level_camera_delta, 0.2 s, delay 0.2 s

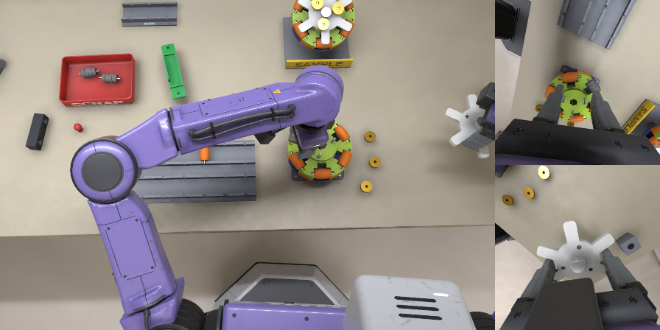R 456 796 321, 0 100 0, 46 0 89, 82. L 109 829 297, 0 100 0, -24 0 97, 47. Base. Camera 963, 0 96 29, 100 0 0

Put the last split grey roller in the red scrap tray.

R500500500500500500493 L498506534500572500500 B500500500
